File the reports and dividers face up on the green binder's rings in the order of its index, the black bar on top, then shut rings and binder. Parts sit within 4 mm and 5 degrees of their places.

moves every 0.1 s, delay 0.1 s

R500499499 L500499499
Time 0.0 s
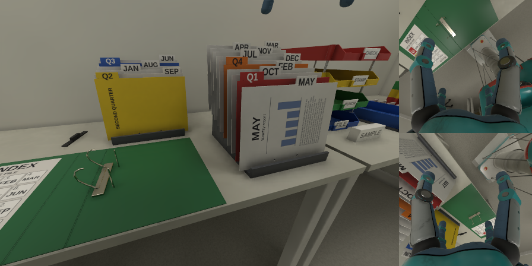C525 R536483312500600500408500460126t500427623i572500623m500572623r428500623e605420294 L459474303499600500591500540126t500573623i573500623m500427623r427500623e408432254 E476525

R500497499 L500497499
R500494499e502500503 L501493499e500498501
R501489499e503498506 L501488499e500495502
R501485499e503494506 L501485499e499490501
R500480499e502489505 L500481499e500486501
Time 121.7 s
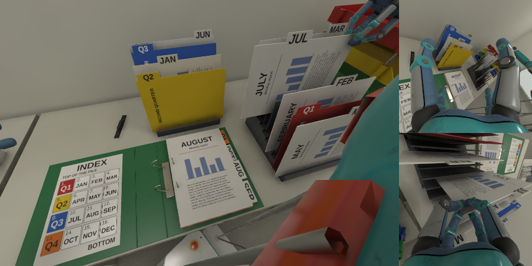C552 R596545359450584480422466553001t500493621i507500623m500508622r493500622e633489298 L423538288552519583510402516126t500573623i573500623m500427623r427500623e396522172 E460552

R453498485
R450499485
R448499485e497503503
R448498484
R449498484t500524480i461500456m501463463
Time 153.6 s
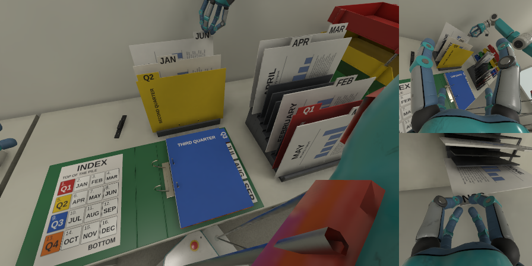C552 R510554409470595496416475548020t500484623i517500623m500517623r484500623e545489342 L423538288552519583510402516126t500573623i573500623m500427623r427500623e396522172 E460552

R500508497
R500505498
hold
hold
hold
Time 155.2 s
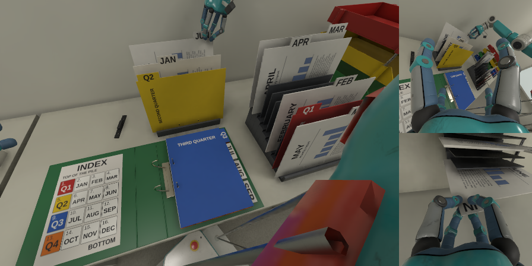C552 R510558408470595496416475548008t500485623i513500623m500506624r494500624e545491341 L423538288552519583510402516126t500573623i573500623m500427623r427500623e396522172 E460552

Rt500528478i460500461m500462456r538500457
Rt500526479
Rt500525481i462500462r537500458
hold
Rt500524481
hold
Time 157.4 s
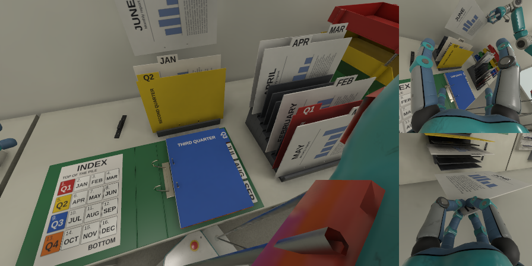C552 R510506403455589495422463551001t500491620i509500622m500506623r495500622e568483345 L423538288552519583510402516126t500573623i573500623m500427623r427500623e396522172 E460552

R506475462493507510500i464502463r537501457e535518490
R508488456491509511500i464502463r537501457
R508499452489510510500i464502463r537501457
R509508451487510509500t500519487i464502463r537502457
R509514451486510509500i464502463m500461453r537502456
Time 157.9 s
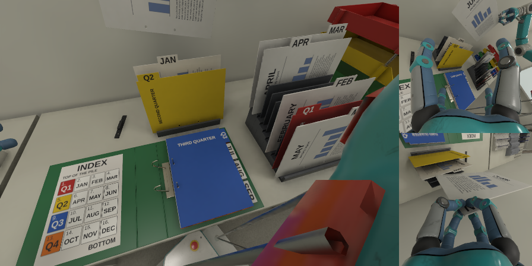C552 R512499383440580492437459566001t500491620i509500622m500506623r495500622e583493339 L423538288552519583510402516126t500573623i573500623m500427623r427500623e396522172 E460552

R508518452487510508500i464502463r537502456
R507521452487510507500i464502463r537502456
R507523453487511507500i464502463r537502456
R506524453487511506500i464502463r537502456
R506525454488511506500i464502463r537502456
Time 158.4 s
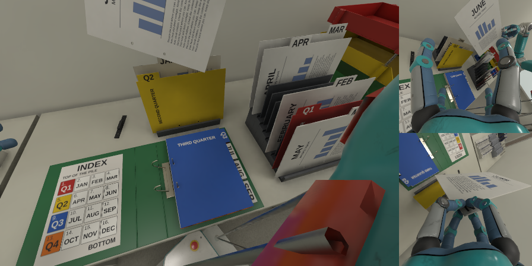C552 R515511355427567487459472587001t500491620i509500622m500506623r495500622e602514317 L423538288552519583510402516126t500573623i573500623m500427623r427500623e396522172 E460552

R505527454488511507500t500518487i464502463m499461452r537502455
R505527455489511507500t500518488i464502463r537502456
R505528456488511507500i464503463r537502455e511529439
R505528457488511508500i464503463r537502455e508526434
R504529457489511508500i464503463r537502455e506520429
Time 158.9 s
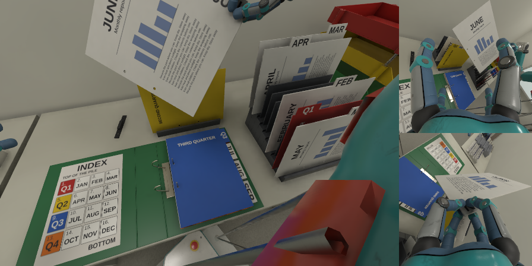C552 R517526330417555490481489598001t500491620i509500622m500506623r495500622e609530287 L423538288552519583510402516126t500573623i573500623m500427623r427500623e396522172 E460552

R505531456489511508500i464503463m499461451r537502455
R506532458489511508500t500518488i464503463m499461451r537502455
R506534459489512508500i464503463m499461451r537502455
R507535461489511508500i464503464m499461451r537502455
R508536462488511509500t500517489i464503464m499461451r537502455
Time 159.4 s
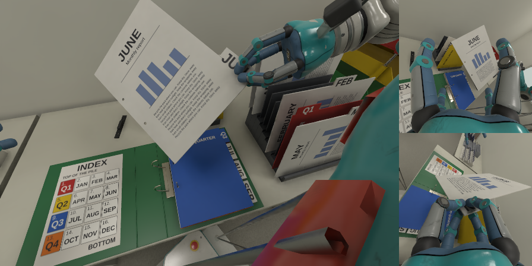C552 R519544308409541499503509600002t500491620i509500622m500506623r495500622e609531245 L423538288552519583511402516126t500573623i573500623m500427623r427500623e396522172 E460552

R509537464488511510500i464503464r537502455
R511539468489510510500i464503464r538502455
R513541471489509509500i464503463m499461450r537502454
R515543474488509509500i464503464m499461450r537502454e481495474
R518544479488508510500i464503464m499461450r538502454e481501485
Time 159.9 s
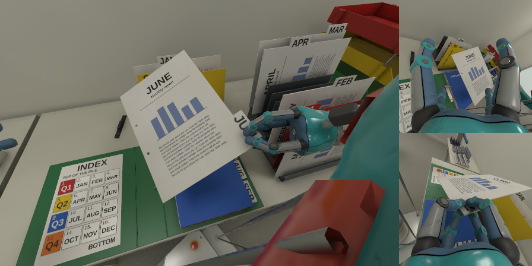C552 R525566290404526509518533593002t500490620i509500622m500506623r495500622e600525221 L423538288552519583510402516126t500573623i573500623m500427623r427500623e396522172 E460552

R520544484489507509500i464503464m499461450r538502454e485507497
R520544489489505508500i464503464m499461450r538502454
R520544493490504508500i464503464m499461449r538502454
R518539496492503507500i464504463r536500459
R514534498494502504500i464504463
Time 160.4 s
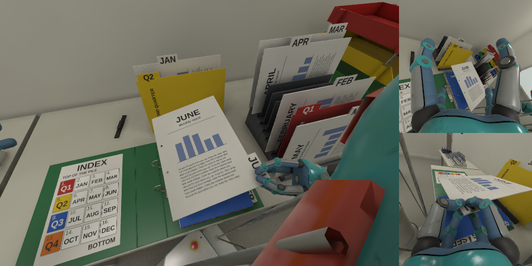C552 R536590284402514516521554581002t500490621i509500622m500506623r495500622e594531226 L423538288552519583510402516126t500573623i573500623m500427623r427500623e396522172 E460552

R509526499496501502500i464504463m499461448
R505517500498501501500i464504463m499461448
R502509500i464504464m499461448
R500504499500500501500i464504464m499461448
Ri464504464
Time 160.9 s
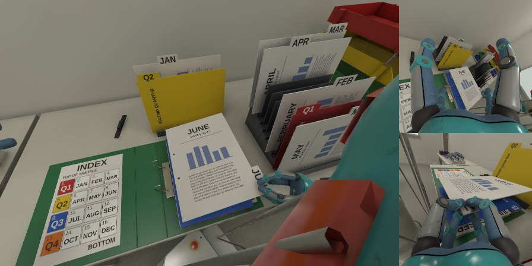C552 R539601283402512517521559578002t500490621i509500622m500506623r495500622e593535232 L423538288552519583511402516126t500573623i573500623m500427623r427500623e396522172 E460552

R500499500i464504464
Ri464504464
Ri464504463m499461447
Rt500517489i464504463
R499499500i464504463
R499500499502500501500i464504464
R497501498i464504464
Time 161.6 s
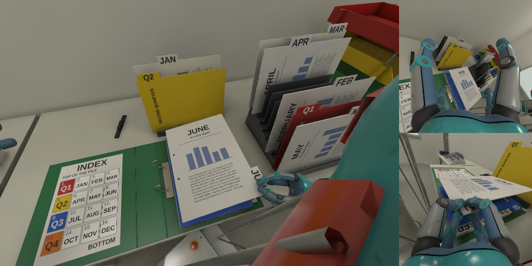C552 R539602283402512517521559578002t500490621i509500622m500506623r495500622e593535232 L423538288552519583510402516126t500573623i573500623m500427623r427500623e396522172 E460552

R496502498502500501500i464505463
R496503498i464505463m500461446
R497503498501500502500i464505463
R498502498t500517490i464505464
R499500499501500501500i464505464
